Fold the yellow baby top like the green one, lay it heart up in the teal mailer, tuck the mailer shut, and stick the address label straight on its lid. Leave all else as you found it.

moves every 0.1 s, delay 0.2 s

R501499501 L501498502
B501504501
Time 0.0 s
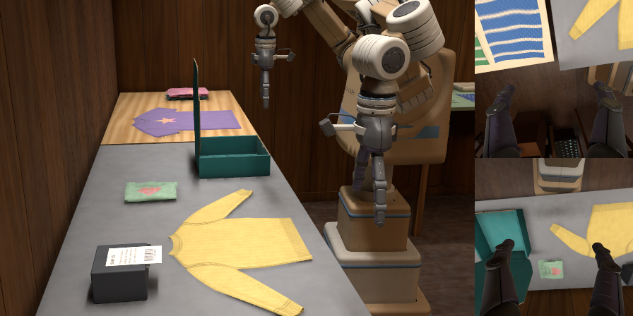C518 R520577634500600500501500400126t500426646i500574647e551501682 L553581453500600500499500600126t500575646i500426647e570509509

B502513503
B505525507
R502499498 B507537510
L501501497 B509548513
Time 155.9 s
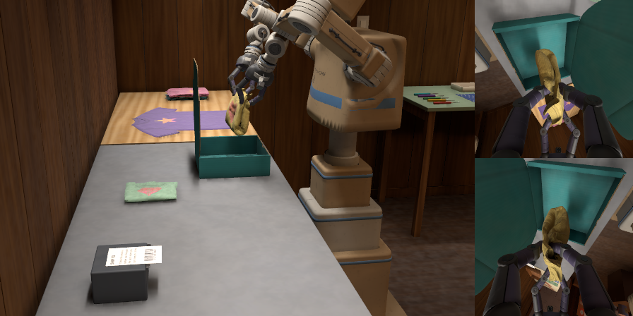C518 R503590714472584453592538512002t500481645i500499644e520521799 L508590684461584537408463488001t500512646i500494647e548514607

hold
hold
hold
hold
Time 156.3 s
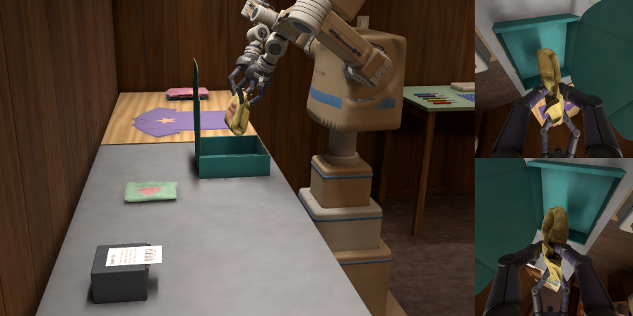C518 R503590714472584453592538512002t500481645i500499644e520521799 L507590683461584537408463488001t500512646i500494647e548514607

hold
hold
hold
hold
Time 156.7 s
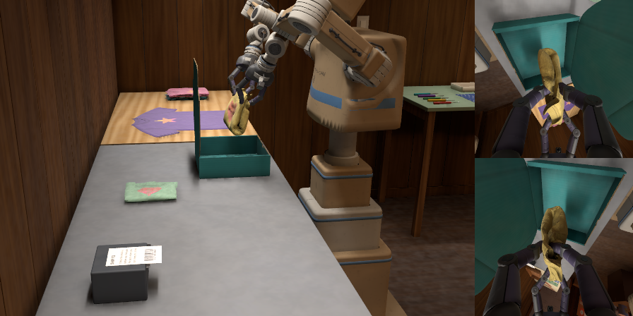C518 R503590714472584453592538512002t500481645i500499644e520521799 L507590683461584537408463488001t500512646i500494647e548514607

hold
hold
hold
hold
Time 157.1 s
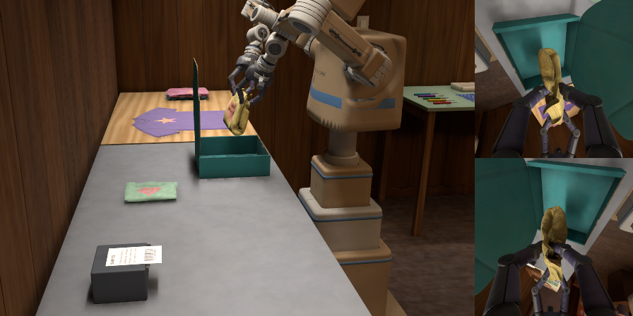C518 R503590714472584453592538512002t500481645i500499644e520521799 L507590683461584537408463488001t500512646i500494647e548514607

hold
hold
hold
hold
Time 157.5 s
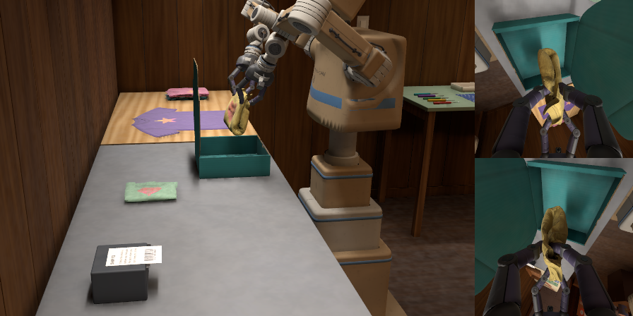C518 R503590714472584453592538512002t500481645i500499644e520521799 L508590683461584537408463488001t500512646i500494647e548514607

hold
hold
hold
R497501501 L497501501
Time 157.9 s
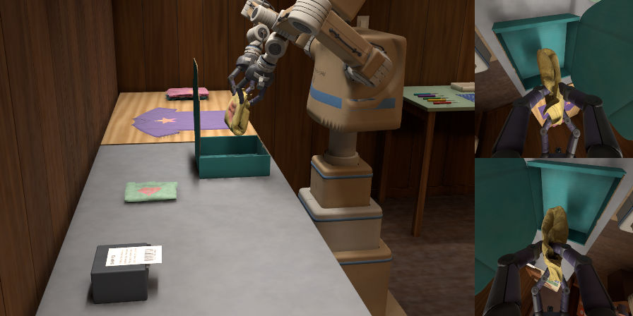C518 R503590714472584453592538512002t500481645i500499644e520521799 L508590683461584537408463488001t500512646i500494647e548514607

R493503502500500501500 L493503502500500501500
R490504503500500502500 L490504503500500502500
R489504503 L489505503
R488506503500500502500 L488506503500500502500
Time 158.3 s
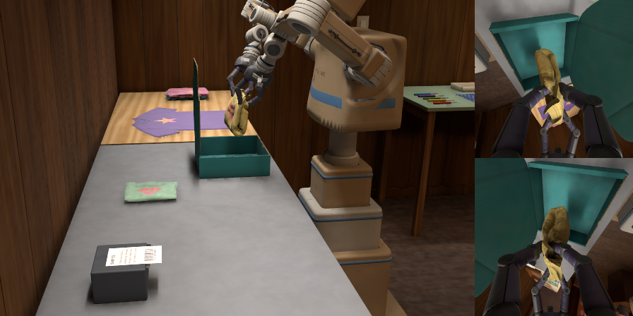C518 R501591714472584454592538512002t500481645i500499644e519522800 L506591684461584537408462488001t500512646i500494647e547515608

R487507504500500502500 L487507503500500502500
R486508503499500502500 L487508503500500503500
R486509502499500503500 L486509502
R485510502 L485510501499500503500
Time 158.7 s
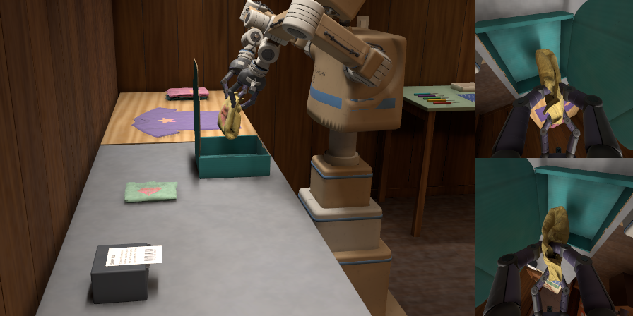C518 R495594716470583454591540512002t500481645i500499644e518525801 L500594685459583537409460488001t500512646i500494647e544518610

R485511501500501503500 L485511501
R485512500 L485512500500500502500
R485512499500500502500 L484513499500500502500
R484514499500500502500 L484513498500500502500
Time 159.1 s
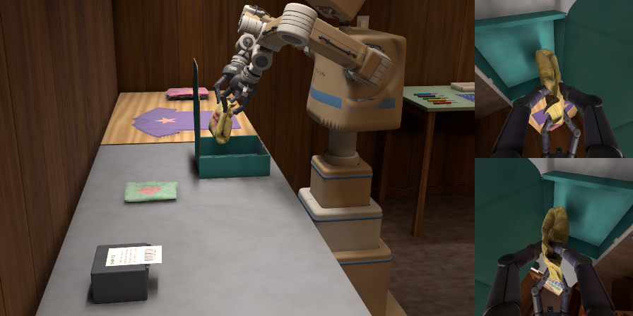C518 R488599717467582453589543512002t500481645i500499644e517530802 L493599686456582536410457489001t500512646i500494647e540522612

R484515498499500502500 L484515497500500502500
R486514497499500502500 L486515497500500502500e494512503
R488515497 L489515498500500502500
R492515498500500502500 L492514498
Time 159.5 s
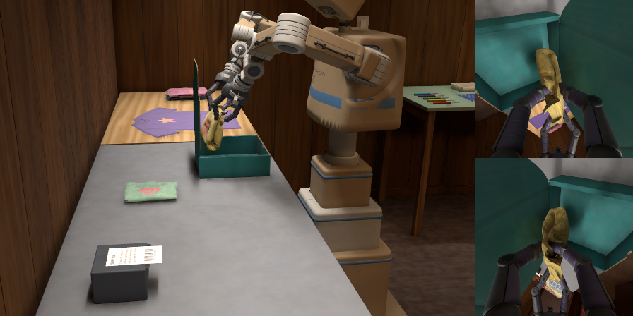C518 R481605716465581453589545512002t500481645i500499644e514536801 L485605685454581536411455489001t500512646i500494647e537528613

R495515499e497509497 L495516498500499502500
R497515500 L497515499
R499515500 L499515499
R499514500 L500514500
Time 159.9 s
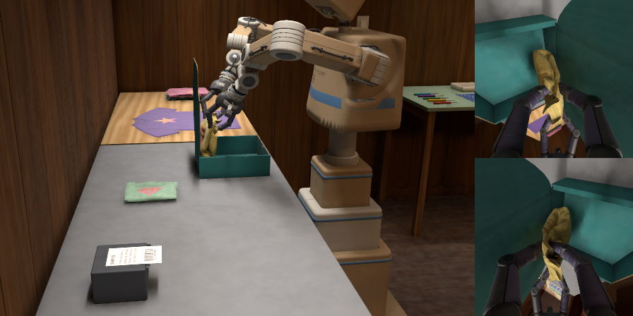C518 R476613715463580453588547512002t500481645i500499644e513541800 L481613685452580536412453489001t500512646i500494647e535533613

R500512500 L500513500
R501511500 L501511500
R501509500 L501509500
R501505500
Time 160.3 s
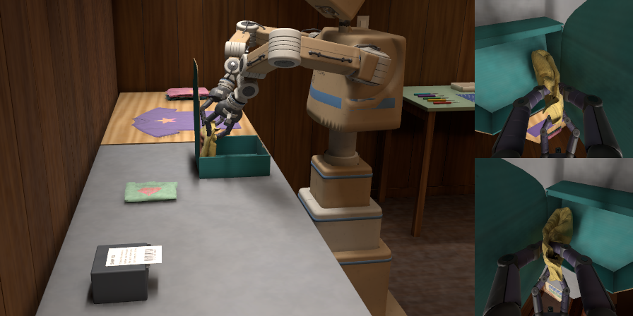C518 R475619715463580453588547512002t500481645i500499644e512545799 L480619685452580536413453488001t500512646i500494647e533538614

L501501499
hold
hold
hold
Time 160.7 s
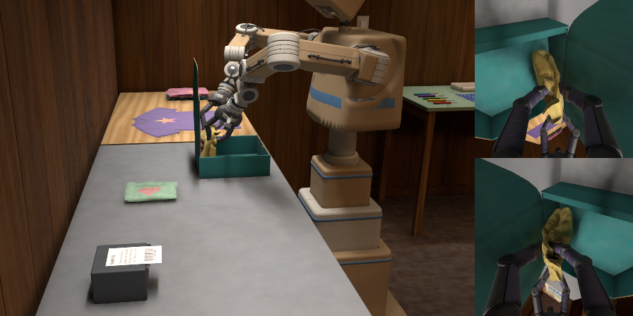C518 R475623715463580453588547511002t500481645i500499644e512547799 L480622685452580536413453488001t500512646i500494647e533540614

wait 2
R504500500500500499500 L504500500500500499500
R507502500500500498500 L507502500500501497500
R509503500500500497500 L509503500500501496500
R509503501501500497500 L509503500501500496500
R510504501501500496500 L511504501501500496500
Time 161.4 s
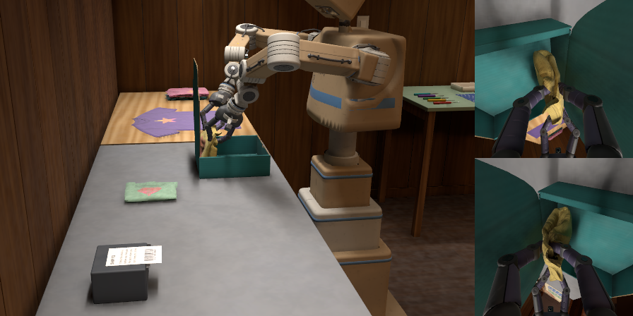C518 R476623715464581453588546511002t500481645i500499644e512547799 L481623685454581536412455489001t500512646i500494647e533540614

R512505501501500496500 L512505501501500496500
R513505501501500495500 L513505501500500495500
R514505501501500495500 L514505502500500495500
R514505502500499495500 L514505502501500495500
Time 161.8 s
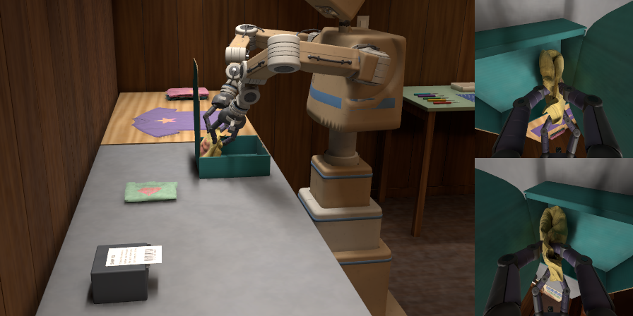C518 R480626716469583454591540512002t500481645i500499644e512548799 L485626685459583537409460488001t500512646i500494647e533541613

R515506502501499495500 L515506502501500494500
R515506502501500494500 L514507502501500494500
R515507502501500493500 L514507502501500494500
R514508502501500493500 L514508501501500494500e499502502
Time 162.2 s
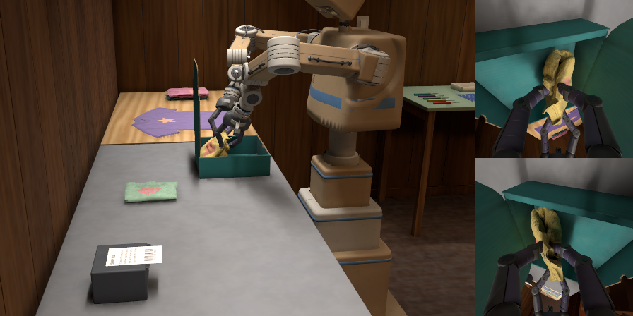C518 R486629716476586454593533513002t500481645i500499644e512549799 L491629685466586538406468488001t500512646i500494647e533542613

R513509501501500493500 L514509501501500493500e499504501
R512509501501500494500 L513509502501501493500e498507503
R513509502501500494500 L513510501501500493500
R512509502501500494500 L511509501501500494500
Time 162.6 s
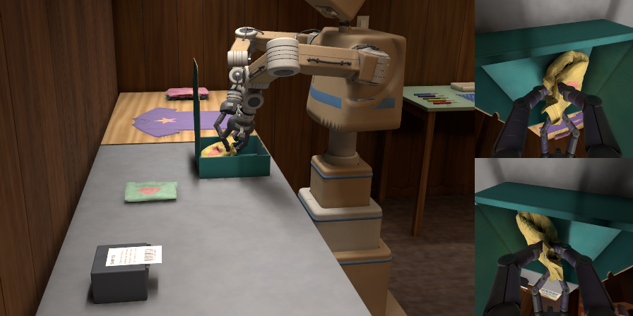C518 R492633717485588455596523513002t500481645i500499644e511551799 L497633686474588539404477487001t500511646i500494647e532544613

R510510501501500494500 L510509501501500495500
R509509501501500495500e499505496 L509509501500500495500
R509509501501500496500e499504496 L509509501500500495500
R508509501500500496500e499504496 L508509501501500496500
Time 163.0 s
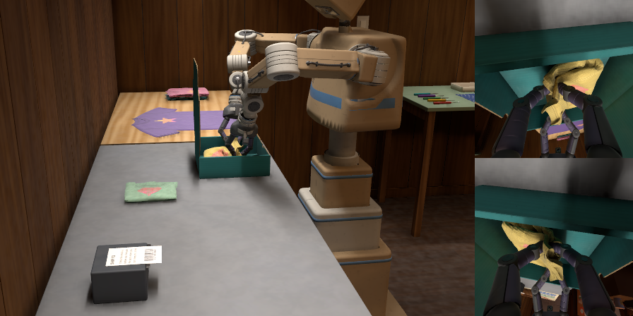C518 R497637718493590457598514513002t500481645i500499644e511554798 L501637687482590541402486487001t500511646i500494647e532547614

R506508501500500496500e499505497 L506508500501500497500
R505506501500500497500e499506497 L505506500500500497500
R505505500500500497500 L505505500500500497500
L504502500
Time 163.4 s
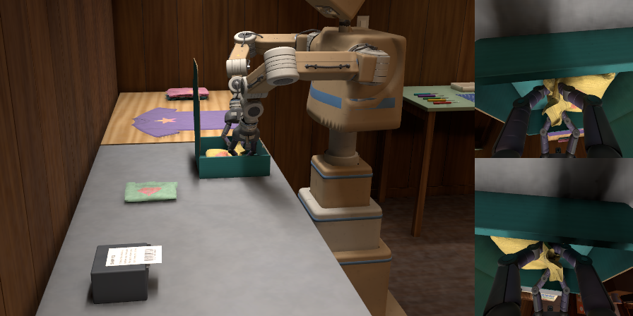C518 R500642718498590457599508513002t500481645i500499644e511555797 L504642687488590541401492487001t500511646i500494647e531550614

R502500500
L501499500
hold
hold
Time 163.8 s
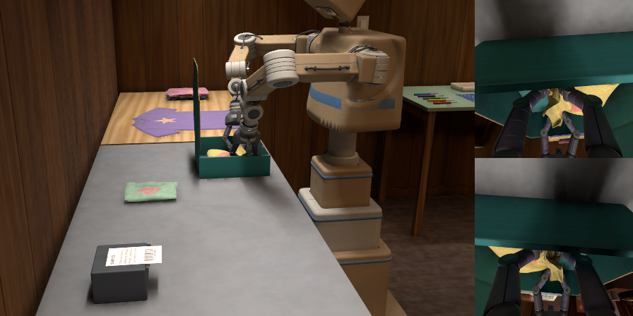C518 R501644718501590457599505513002t500481645i500499644e511557797 L506644687490591541401495487001t500511646i500494647e531551615

hold
L501498500
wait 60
Rt500524489i500470478 Lt500488495i500519490
R502499500t500512495i500489491 L502499500t500499498i500504495
R502499500501500499500t500494500i500518501 L502499500500500499500t500514500i500484499
R502499501t500486501i500533502 L502499500t500522500i500474499
R502499500t500483502i500536503 L502499500501500499500t500523500i500472500
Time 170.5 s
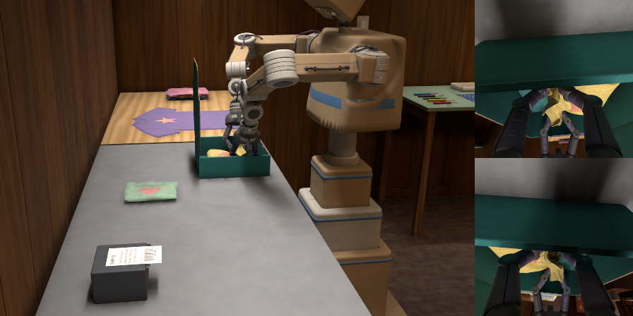C518 R501644718501590457599505513003t500481644i500500644e511557797 L506644687490591541401495487003t500512645i500493647e531551615

R503499500500500499500i500524502 L503499500t500512500i500483500
Rt500496500i500509500 L502499500500500499500t500503500i500493500
R502499501500500499500i500501500 L502499500500500499500
R502499501i500498500 L502499500500500499500t500498500i500504500
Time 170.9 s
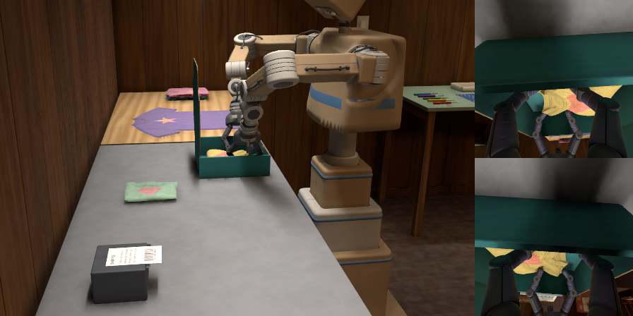C518 R502644718502591458599503513051t500466646i500534647e511557797 L506644687492590542401497487051t500535646i500467646e531552614

R503499500500500499500t500504500i500493499 L503499500500500499500t500495499i500510499
R503499500t500508499i500488498 L503499500500500499500t500494499i500511498
R503499500501500499500i500490498 L503499500i500508499
R503499501i500494499 L503499500500500499500t500497500
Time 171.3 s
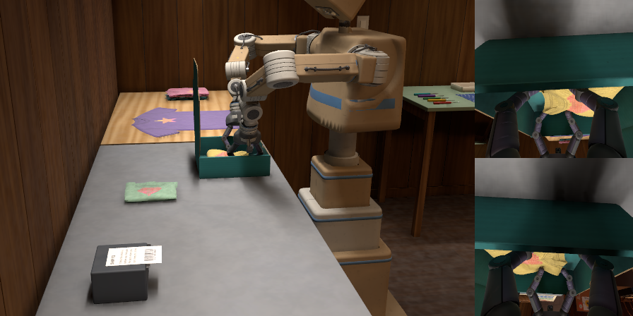C518 R503644718504591458599502513046t500468646i500530646e511557797 L507644688493591542401499487043t500531645i500472646e531552615

R502499501500500499500t500502500i500498500 Li500501501
R502499500500500499500t500501501i500500501 L502499501501500499500
R502499500500500499500i500501501 L502499501i500499501
R503499500500500499500 L502499500500500499500t500499501
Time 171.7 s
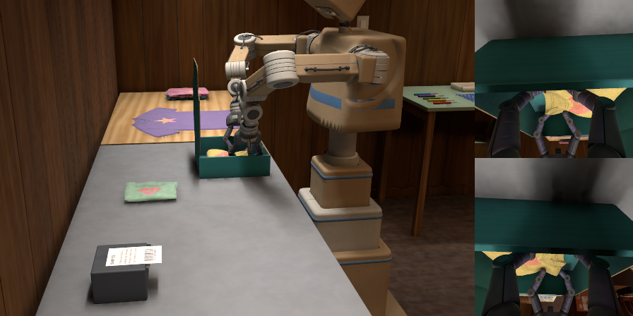C518 R503644719505591458599500513032t500474645i500523645e511557797 L508644688495591542401500487033t500527645i500477645e531552615

L503499500
R502499500
R502499500501500499500
Ri500501501 L501499499500500499500
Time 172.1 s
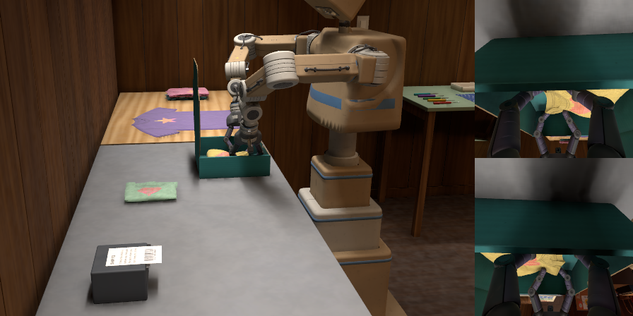C518 R504644719506591458599499513033t500474646i500524646e511557797 L508644688496591542401501487033t500526646i500476646e531552615

hold
R501499500 L502499500
hold
hold
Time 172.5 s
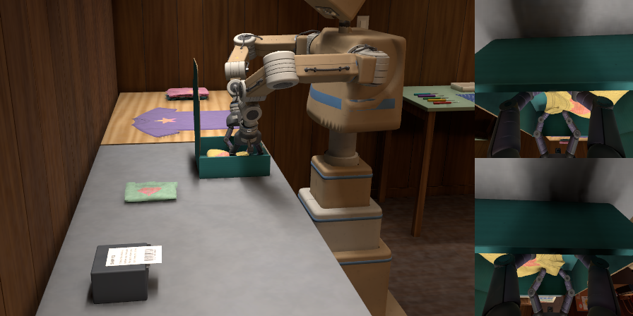C518 R504644719507591459599498513034t500474646i500525646e511557796 L508644688497591542401502487033t500526646i500476646e531552615

hold
R502494500 L502494500
R503490501 L503490500
R503486501501500500500 L504486500499500500500
R503484501t500495500i500505500 L504484499498500499500t500508500i500491500
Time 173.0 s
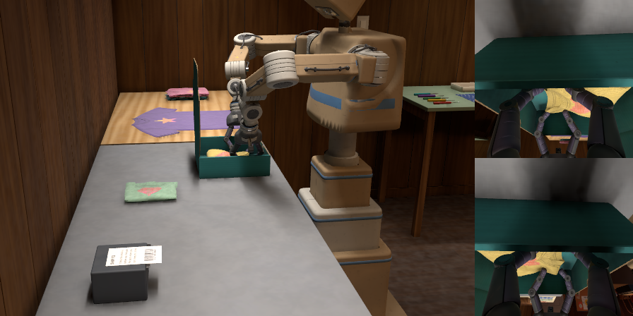C518 R504643719507591459599498513034t500474646i500525647e511557796 L509643688497591542401502487033t500526646i500476646e531552614

R503483501501499499500t500492500i500508500 L504483499498500499500
R502483502502499499500 L502482498498500499500
R501481503503500500500 L502482497497500500500t500502500i500496500
R501480503504500501500 L502480497496500500500
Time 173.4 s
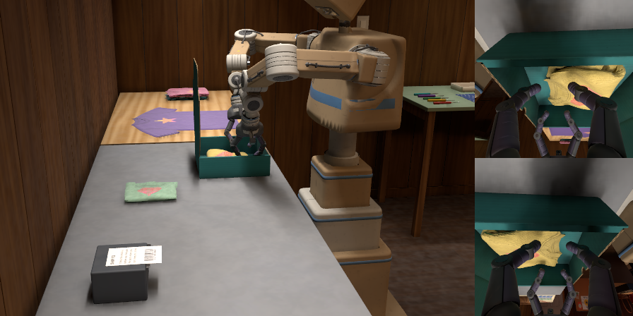C518 R505637720508591460599497513044t500469646i500530647e511553797 L510637687497592540401503487046t500533646i500470646e532547614

R501480504505500502500 L501480496495500500500e501479508
R500480505505500502500 L501480495495500500500
R500479506505500501500 L501480494495500500500
R499480507505500501500 L500481493495500500500
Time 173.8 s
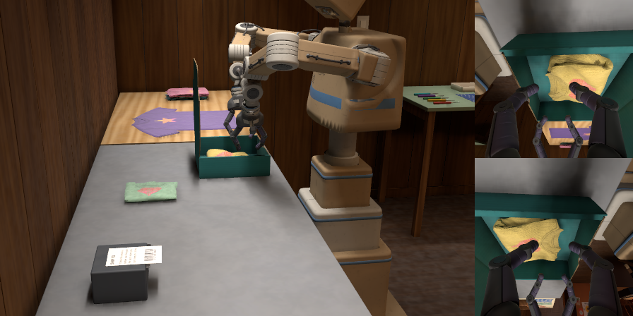C518 R505629721506594466599498513050t500467646i500533647e511546796 L510629685497594534401502487050t500534646i500467646e532540616

R498481507505500502500 L500481492495500500500
R498483507505500502500 L500482492495500500500
R498485507504500501500 L500484493495500500500
R497485507504499501500 L499485493496500500500
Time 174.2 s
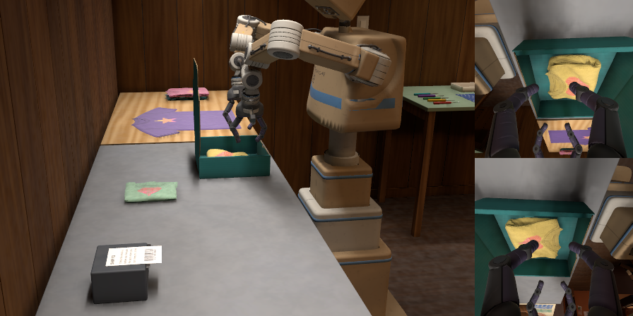C518 R504621725504596473599500513050t500466646i500533647e512539795 L510621682497596527401501487050t500534646i500467646e534532617

R498487506504499501500 L499488493497500500500
R498490504503500501500 L499490494497500500500
R500494502 L500494496
hold
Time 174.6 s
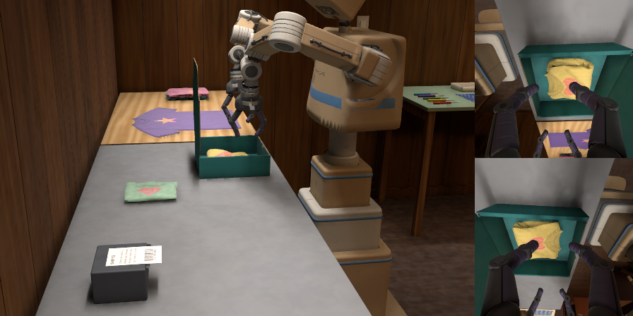C518 R502616728503598478599500513050t500466646i500533647e513534794 L509616679497597522401500486050t500534646i500467646e535527618

hold
hold
hold
R497501497t500505500i500494500 L496501502501501501500t500494500i500505500
R492504494498500501500t500502500i500496499 L491504504t500497500i500504500
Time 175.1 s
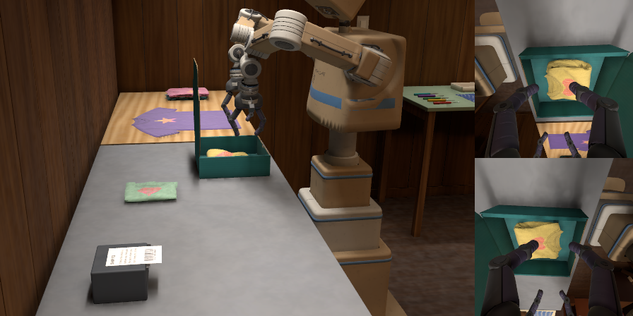C518 R502615728502598479599500513050t500466646i500533647e513533794 L509615678497598521401500487050t500534646i500467646e536526619

R489506492497500501500t500511498i500482496 L488506505502500502500t500488497i500518496
R489506491497500501500t500504500i500495500 L486506506503500502500t500495500i500504500
R489507490497500501500t500504501i500497501 L486507506503500502500i500503501
R488508490497500502500t500502501i500501502 L485508507503500503500t500500501i500501501
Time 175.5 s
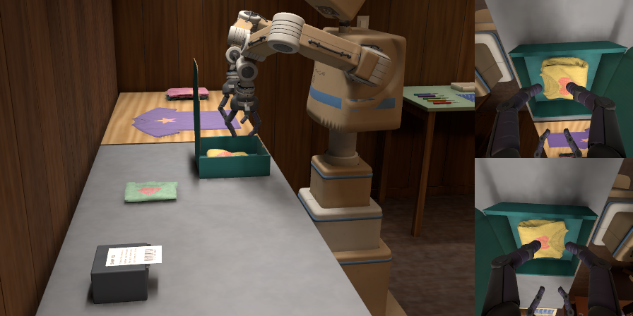C518 R498617725502597476599501513033t500473645i500523645e512534792 L504617680495597523401498487032t500526645i500477645e535528620

R488510490496500502500t500506499i500491498 L485510507503500503500t500488496i500518494
R487511489496500502500t500516495i500475491e497508494 L485511506504500503500t500499500i500501500
R488512489496500502500t500504499i500494498 L486512506504500503500t500492498i500510497
R489512489496500502500t500496502i500508503 L487513506504500503500t500505502i500491503
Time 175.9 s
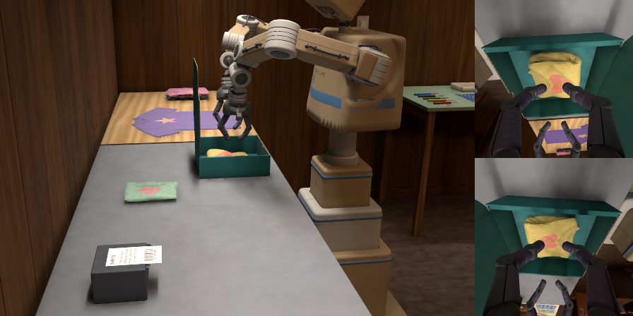C518 R492622721500596471599504513024t500478645i500519645e511538790 L497621684493596528401496487018t500519644i500485644e532532622

R490514490496500502500i500515505 L488514506503500503500
R491515490496500501500 L489515506503500503500
R492516490497500501500 L490516505503500502500t500502501
R492517491497500501500 L491517504502500502500
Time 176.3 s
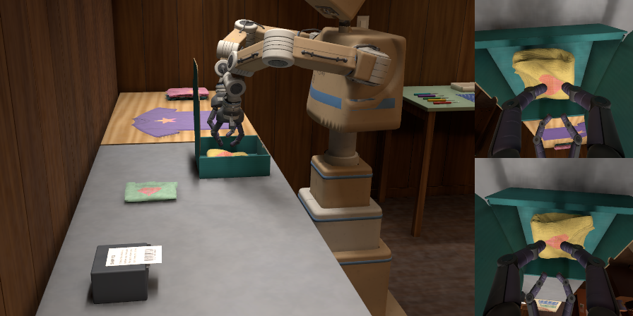C518 R487628716498594466599507513026t500478646i500520646e510543787 L491628686489594532401493488025t500522645i500480646e530538623

R495516494 L494516502502500502500
R498515496498500501500 L498515501
R500513498 L500513500501500501500
R501512500 L501513500
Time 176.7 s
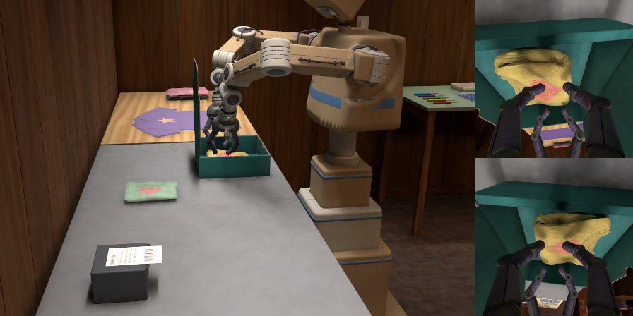C518 R484635713498593463599507513028t500477646i500522646e509549784 L487635688487593536401491487029t500523646i500478646e529545625

R501510500 L501511500
R501510500 L501510500
R501508500 L501508500
R502508500 L502507500
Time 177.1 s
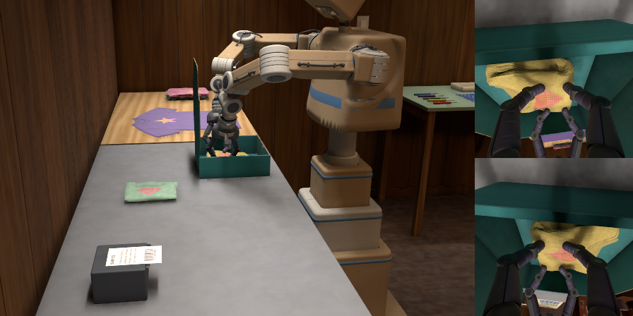C518 R483641712498593462599508513028t500477646i500522646e509553784 L487641688487592536401491488029t500523646i500478646e528549625

R501506500 L501506500
R501505500 L501505500
R501505500i500502501 L501504499e500502503
R501504501 L501503499i500500501e498502504
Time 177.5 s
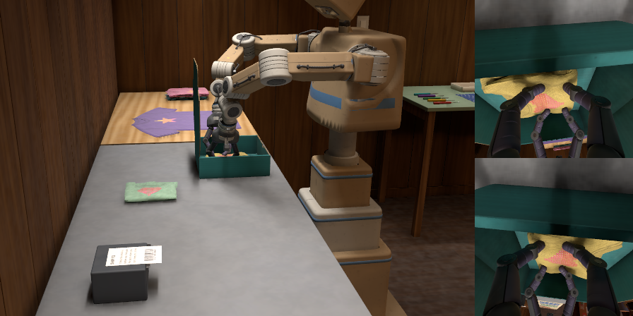C518 R483644712497592462599508513028t500477646i500521646e509556783 L487645688487592536401491488028t500523646i500478646e528552626

R502504501t500499500 L501502500e499501504
Li500499501e499502503
Ri500503501
Lt500501500
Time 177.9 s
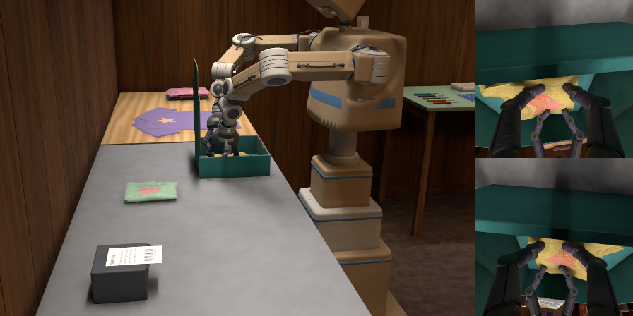C518 R483645712497592462599509513027t500478646i500521646e509556783 L487646688487592536401491487028t500523646i500478646e528552627

Ri500504502 Li500498501
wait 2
R502497501t500498501 L502495500
R502491501i500505503 L502489499i500498501
R502485501500501501500 L502484499i500498501
R502480502 L502480498
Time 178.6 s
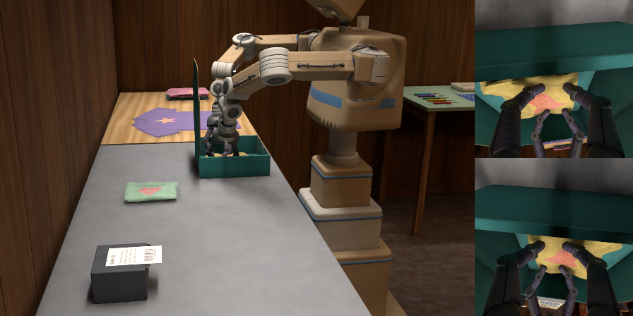C518 R483644712497592462599508513029t500477646i500522647e509556783 L487644688487592536401491488029t500523646i500478647e528552626

R503478503i500501500 L503477498i500500499
R503477504501500500500t500501500i500498499 L503476497i500501499
R503477506502500501500i500497498 L504476495499500500500
R503476507 L505476494498500500500
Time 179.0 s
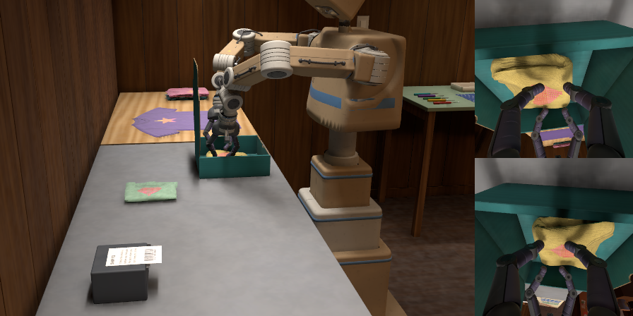C518 R484636713496592462599509512033t500476647i500526648e509551786 L487636687487592536401491487030t500523646i500477647e529546624

R504476510501500501500 L506476492498500501500
R504475512502500501500 L506475490498500501500
R505476514502500502500e505480509 L507476488498499501500
R505478515502500502500e505483510 L509478487498500501500
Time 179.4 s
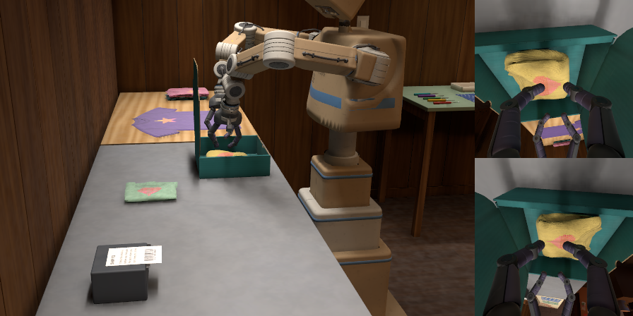C518 R485626717494593464599511512029t500477646i500523647e510545790 L489626684486593534401489487030t500523646i500477646e531539621

R505479516e506486513 L509479486498500501500
R504480517501500501500e506489513 L509480486
R504483517502500501500 L509482486498500500500
R504485515 L509484486
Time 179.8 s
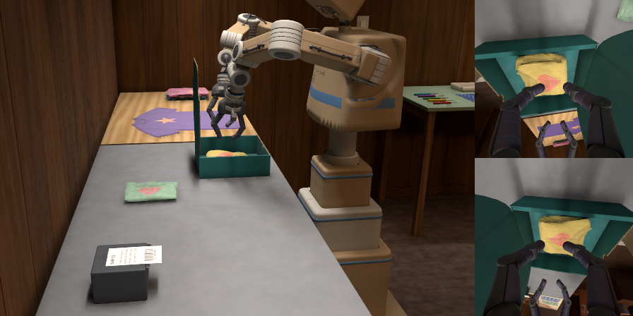C518 R486617724492594466598513512029t500477646i500523647e512537795 L492617678484594531402487487030t500523646i500477646e534532616

R504488514501500501500 L508487487499500501500
R504490512501500501500 L507490490499500501500
R503493507 L505494494
L502497498
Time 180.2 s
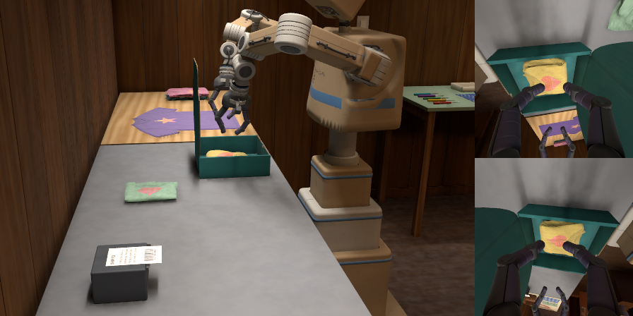C518 R488612730490594468598515512029t500477646i500523647e515534801 L495611673483594530402486487030t500523646i500477646e538528610

hold
L501499500
hold
hold
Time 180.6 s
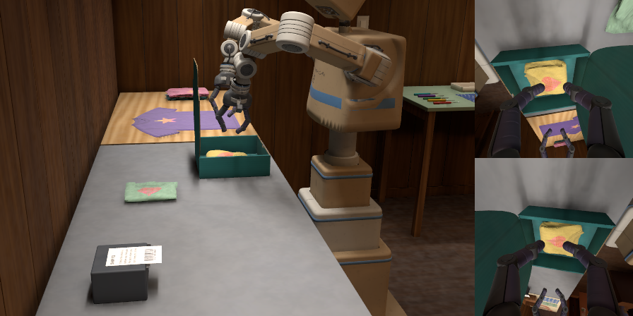C518 R488611732490594468598514513029t500477646i500523647e516533803 L496610672483594529402486487030t500523646i500477646e539526609

L502499500
R502498500
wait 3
R501492500498500500500t500496500i500504500
R501485501496500500500
